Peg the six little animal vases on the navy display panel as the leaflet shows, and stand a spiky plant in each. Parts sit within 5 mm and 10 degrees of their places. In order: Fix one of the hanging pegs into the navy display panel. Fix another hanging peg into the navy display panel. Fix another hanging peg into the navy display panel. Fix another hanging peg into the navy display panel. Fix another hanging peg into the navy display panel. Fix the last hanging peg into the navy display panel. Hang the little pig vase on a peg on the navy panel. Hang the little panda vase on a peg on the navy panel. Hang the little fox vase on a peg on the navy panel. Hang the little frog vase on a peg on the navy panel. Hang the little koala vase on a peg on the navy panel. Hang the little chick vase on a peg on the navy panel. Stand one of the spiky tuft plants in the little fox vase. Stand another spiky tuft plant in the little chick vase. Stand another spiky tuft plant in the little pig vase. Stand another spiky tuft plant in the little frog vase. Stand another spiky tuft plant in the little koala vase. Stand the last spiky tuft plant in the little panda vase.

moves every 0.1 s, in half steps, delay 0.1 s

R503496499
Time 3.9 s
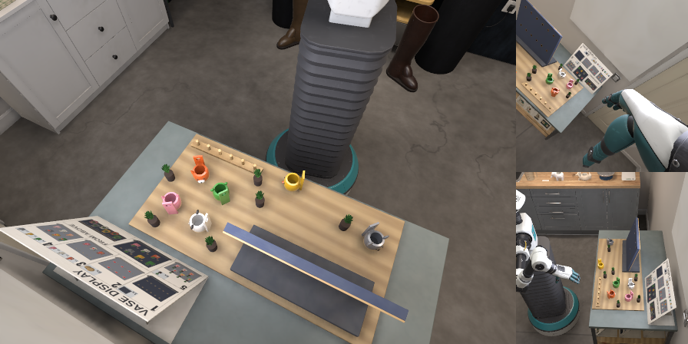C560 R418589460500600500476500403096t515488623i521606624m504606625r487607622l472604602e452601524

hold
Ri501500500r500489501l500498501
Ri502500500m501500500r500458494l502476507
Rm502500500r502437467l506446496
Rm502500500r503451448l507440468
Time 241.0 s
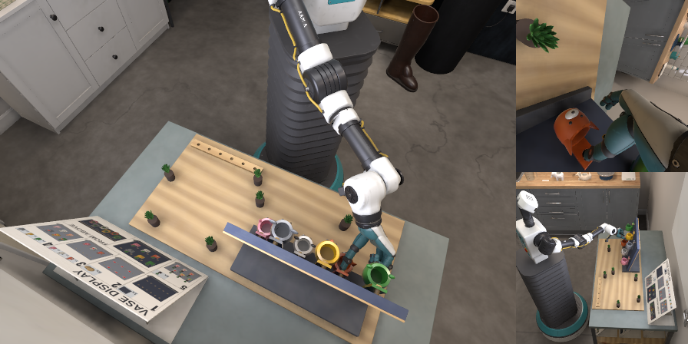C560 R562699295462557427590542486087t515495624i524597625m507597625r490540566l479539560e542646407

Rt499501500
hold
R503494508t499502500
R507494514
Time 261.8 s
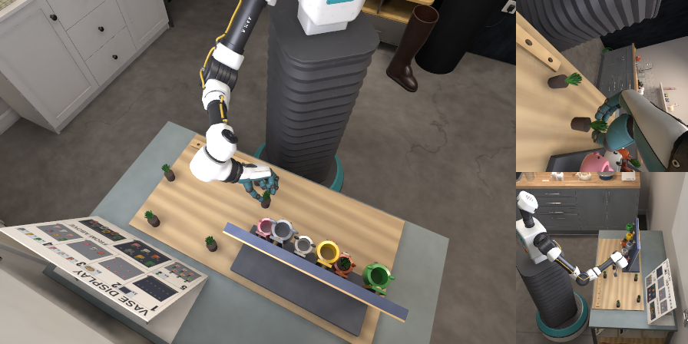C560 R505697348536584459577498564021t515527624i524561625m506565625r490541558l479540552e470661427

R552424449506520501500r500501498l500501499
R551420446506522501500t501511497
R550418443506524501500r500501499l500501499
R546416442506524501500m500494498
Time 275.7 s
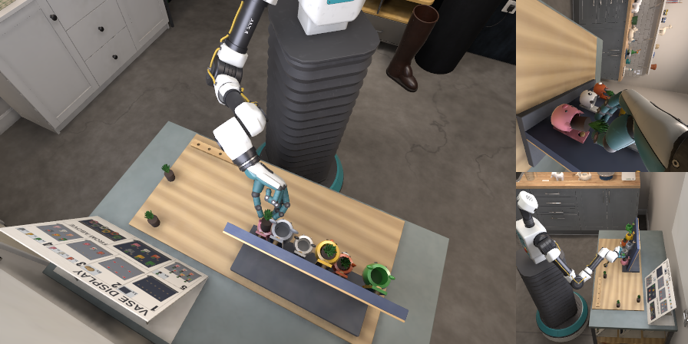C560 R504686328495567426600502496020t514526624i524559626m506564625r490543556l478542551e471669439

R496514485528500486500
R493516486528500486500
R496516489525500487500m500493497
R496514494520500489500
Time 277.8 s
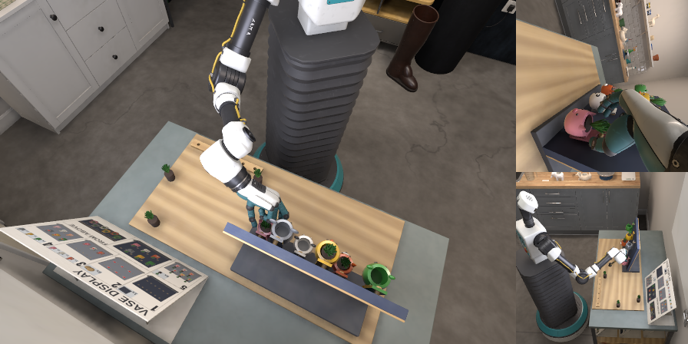C560 R503694325505583445599491495048t515515625i524578625m506578625r490541562l479540557e474665429

Rr500500502
R500496504
Rr500499501l500500501
Rr500499501
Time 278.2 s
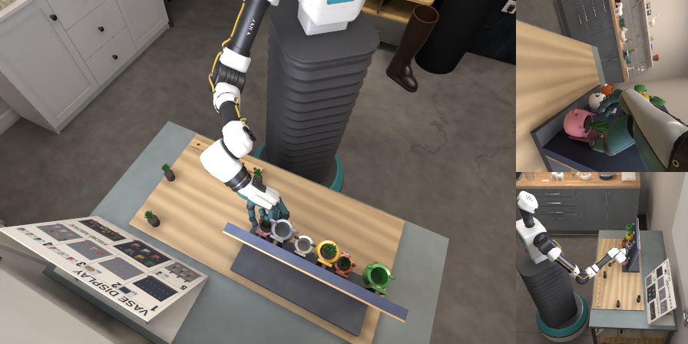C560 R503693325505583445599491495047t515516625i524578625m506578625r490541565l478540558e474665429

R503488508r500499501
R504474520l501499501
R507458527497502503500
R513448530492504507500
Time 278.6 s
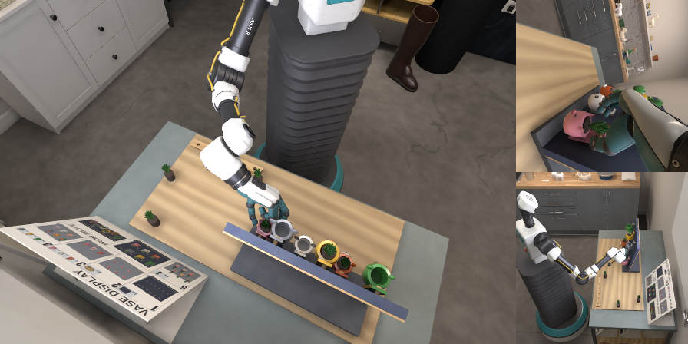C560 R503690327505583444599491495047t515516625i524578625m506578625r490540566l479539560e471665431

R522444519483506512500
R535444500476508515500
R543444488470512517500
R543444482469514519500
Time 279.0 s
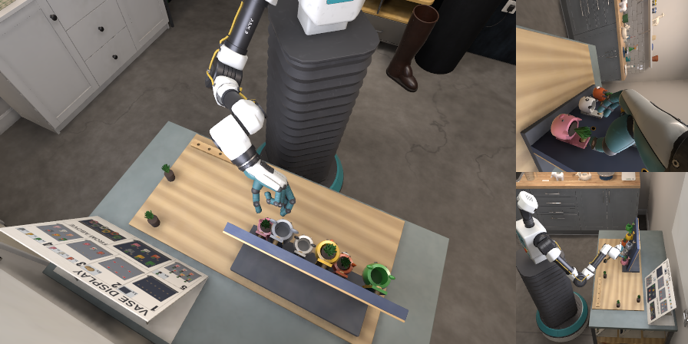C560 R507679329494575434600499490047t515516625i524578625m506578625r490540566l479539560e476669434

R541446481468514518500
R537446482468514518500
R531450479469516519500
R529454474469516519500
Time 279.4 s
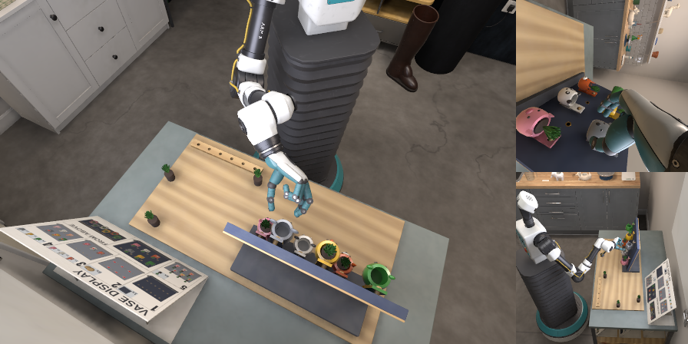C560 R514669325480559422598507481047t515516625i524578625m506578625r490540566l479539560e491674434

R529464465469518519500
R527474455469518519500
R520484452473514516500
R505494454478510514500
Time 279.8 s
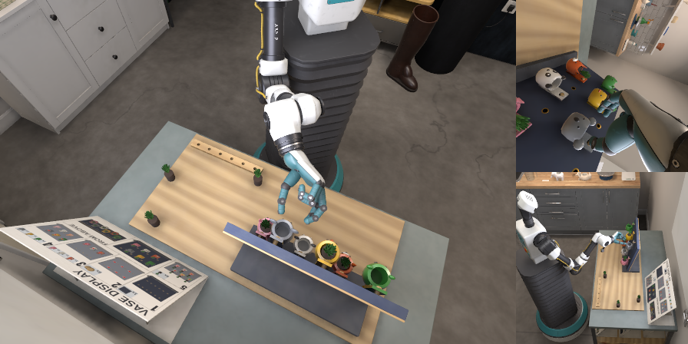C560 R519660316462535414592515465047t515516625i524578625m506578625r490540566l479539560e515676432

R497500468487508509500
R498500486
hold
hold
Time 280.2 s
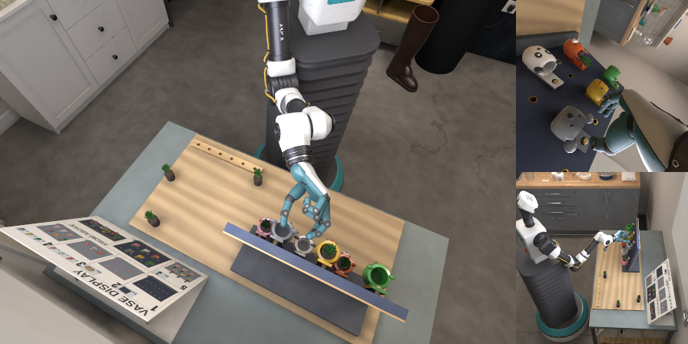C560 R519660310456526414590517460047t515516625i524578625m506578625r490540566l479539560e517675430

hold
hold
R495502491
R490506482
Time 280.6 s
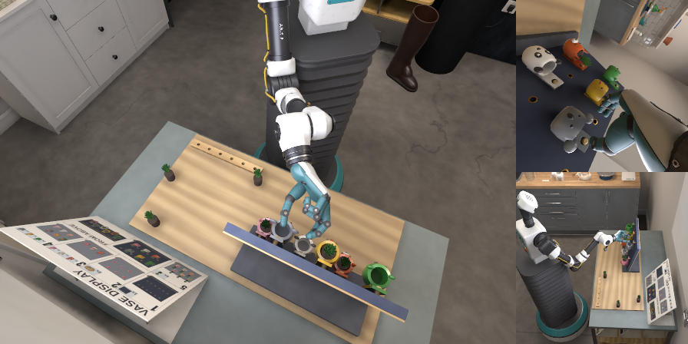C560 R519660310457526414590517460047t515516625i524578625m506578625r490540566l479539560e517675430

R489504480
R492502483
R494498489
R497498492
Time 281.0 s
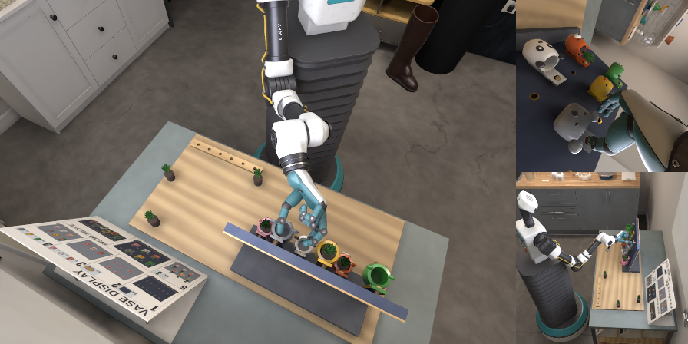C560 R516662305456526414590517460047t515516625i524578625m506578625r490540566l479539560e514673427

R498498495
R498500495t500500499
hold
hold
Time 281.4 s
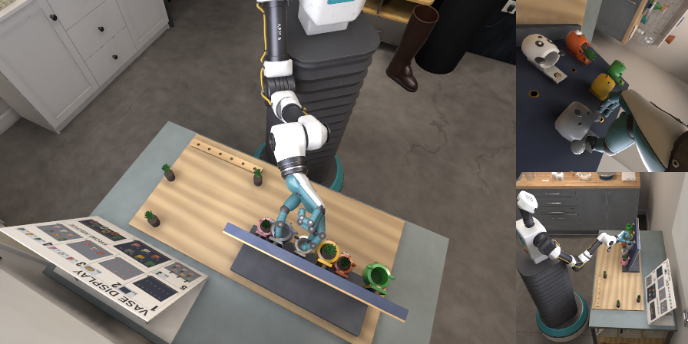C560 R516662304456526414590517460047t515516625i524578625m506578625r490540566l479539560e513673426

R505494509
R509492515
R507492514
hold
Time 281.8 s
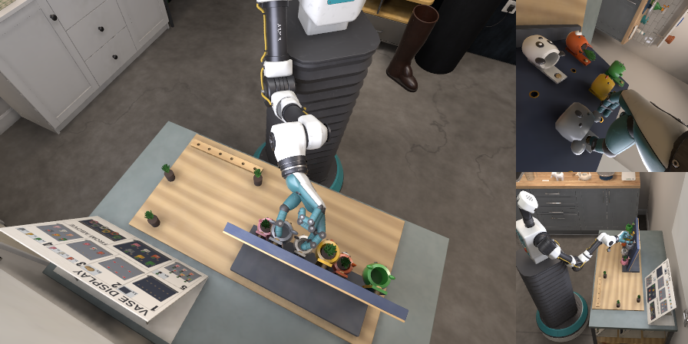C560 R516662305457526414590517460047t515516624i524578625m506578625r490540566l479539560e514673427

R503496503
hold
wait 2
R501484512499504497500t500498501i500502500m500503500
R495472522498510495500
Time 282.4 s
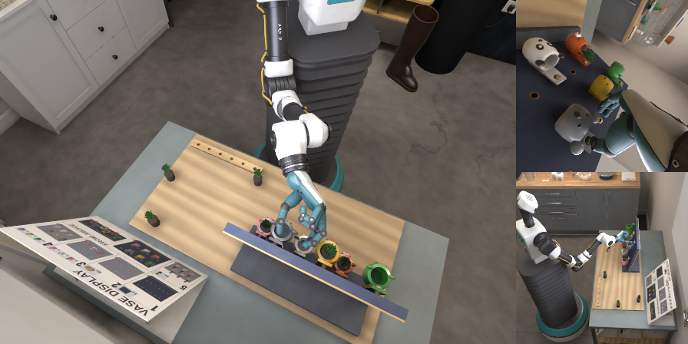C560 R517662305456526414590517460048t515516624i524578625m506578625r490540566l479539560e514674428

R477462531498518490500t500498500m500502500
R455460537499526487500
R435470543500532485500
R423488549502536486500
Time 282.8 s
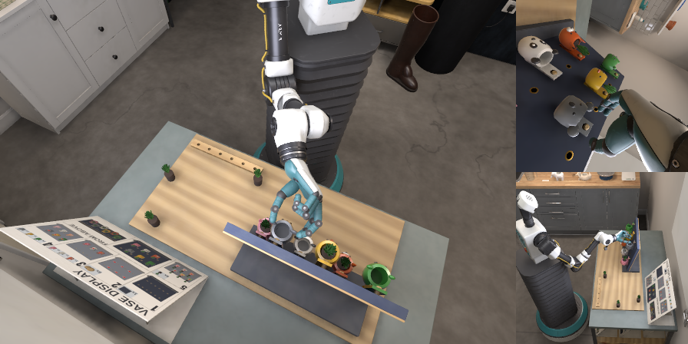C560 R511656311448529419586511449052t515513624i524580625m506580625r490540566l479539560e514675429

R418504551504536486500
R414516549503536488500
R414526545503538488500
R412536539503538488500
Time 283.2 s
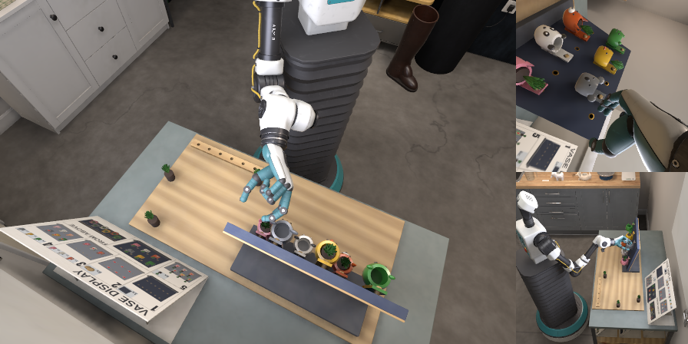C560 R494657321433536435571504430052t515513624i524580625m506580625r490540566l479539560e504677435

R414542531505538489500
R412550524505538489500
R414554516503538488500
R414558510503536488500
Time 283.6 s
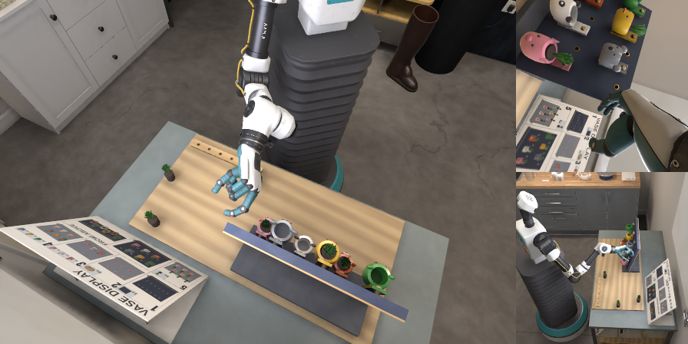C560 R472668329421545459547500411052t515513624i524580625m506580625r490540566l479539560e488677441

R415558508503536488500
R415560508503536488500
R413564507503538488500
R416562506503536488500
